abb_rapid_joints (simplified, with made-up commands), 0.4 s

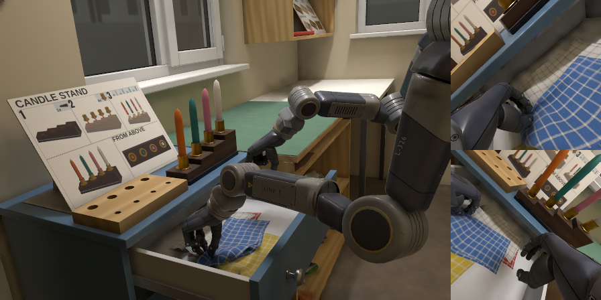R joints 39 37 -78 93 15 -69 37, 524 -99 743, 0 0 -100, 99 14 0, 26, tips 15 26 124, 24 67 125, 6 68 125, -10 40 66, -21 39 59. L joints 25 24 -49 70 5 -50 22, 574 138 641, 2 -1 -100, -100 6 -2, 5, tips 15 -37 124, 24 -55 126, 6 -58 125, -10 -40 66, -21 -39 60. Torso joints 505. Base. Camera 137 786 1121, 47 -83 -29, -88 -47 -8
T_ROB_R: MoveAbsJ [39.3,37.0,-77.9,93.2,15.0,-69.3,36.8], v10, fine, tool0;
T_ROB_R: g_MoveTo 26.0;
T_ROB_R: Set_thumb [14.9,26.3,124.4];
T_ROB_R: Set_index [23.5,67.0,125.3];
T_ROB_R: Set_middle [6.1,67.7,125.1];
T_ROB_R: Set_ring [-10.0,40.4,65.8];
T_ROB_R: Set_little [-21.4,39.2,59.5];
T_ROB_L: MoveAbsJ [24.8,24.4,-48.8,69.5,5.1,-49.9,21.7], v10, fine, tool0;
T_ROB_L: g_MoveTo 5.0;
T_ROB_L: Set_thumb [15.4,-36.6,124.5];
T_ROB_L: Set_index [23.9,-55.2,125.6];
T_ROB_L: Set_middle [5.9,-58.1,125.1];
T_ROB_L: Set_ring [-9.8,-40.2,66.0];
T_ROB_L: Set_little [-21.2,-39.0,59.7];
Set_torso [505.4];
Set_base [0.0,0.0,0.0];

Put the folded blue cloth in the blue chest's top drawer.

T_ROB_R: g_MoveTo 26.3;
T_ROB_R: Set_thumb [15.0,26.2,124.3];
T_ROB_R: Set_middle [6.2,68.1,125.3];
T_ROB_R: Set_little [-20.7,39.3,59.1];
T_ROB_L: g_MoveTo 0.0;
T_ROB_L: Set_thumb [15.4,-44.5,124.8];
T_ROB_L: Set_index [24.2,-46.2,125.1];
T_ROB_L: Set_middle [5.9,-50.4,125.4];
T_ROB_L: Set_ring [-9.8,-40.2,65.9];
T_ROB_L: Set_little [-20.9,-38.9,59.7];
Set_base [0.0,-0.1,0.0];
